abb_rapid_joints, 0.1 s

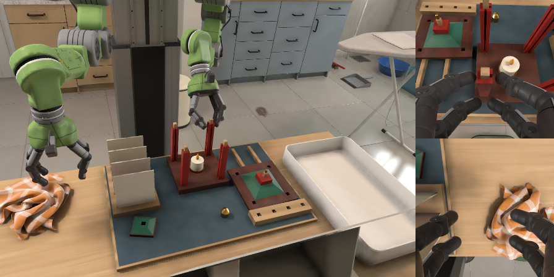R joints 14 16 77 17 124 143 -161, 578 -322 153, 0 0 -100, 2 -100 0, 62, tips 18 -39 147, 18 39 147, -18 39 146, -18 -39 147. L joints -30 -52 67 107 14 -105 148, 439 84 137, 65 0 -76, -1 -100 0, 22, tips 18 20 146, 18 -18 146, -18 -11 146, -18 11 146. Torso joints 663. Base. Camera 1200 -234 679, -75 31 -59, 33 94 8
T_ROB_R: MoveAbsJ [14.0,16.0,77.3,17.0,124.0,142.6,-161.3], vmax, fine, tool0;
T_ROB_R: g_MoveTo 62.2;
T_ROB_R: Set_thumb [18.4,-39.3,146.5];
T_ROB_R: Set_index [18.4,38.9,146.6];
T_ROB_R: Set_middle [-18.4,39.2,146.5];
T_ROB_R: Set_ring [-18.4,-39.0,146.7];
T_ROB_L: MoveAbsJ [-30.1,-51.6,67.2,107.4,14.1,-104.8,147.6], vmax, fine, tool0;
T_ROB_L: g_MoveTo 21.9;
T_ROB_L: Set_thumb [17.9,19.6,146.2];
T_ROB_L: Set_index [18.4,-18.2,146.2];
T_ROB_L: Set_middle [-18.4,-11.2,145.6];
T_ROB_L: Set_ring [-18.4,11.2,145.6];
Set_torso [662.5];
Set_base [0.0,0.0,0.0];

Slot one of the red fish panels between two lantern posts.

T_ROB_R: g_MoveTo 62.5;
T_ROB_R: Set_thumb [18.4,-39.5,146.5];
T_ROB_R: Set_index [18.4,39.3,146.6];
T_ROB_R: Set_middle [-18.4,39.5,146.1];
T_ROB_R: Set_ring [-18.4,-39.3,146.7];
T_ROB_L: MoveAbsJ [-30.2,-51.7,67.8,107.5,14.4,-105.5,147.9], vmax, fine, tool0;
T_ROB_L: g_MoveTo 20.8;
T_ROB_L: Set_thumb [17.9,18.4,146.2];
T_ROB_L: Set_index [18.4,-18.7,146.2];
T_ROB_L: Set_middle [-18.4,-17.6,146.6];
T_ROB_L: Set_ring [-18.4,17.6,146.6];
Set_base [0.0,-0.1,0.0];
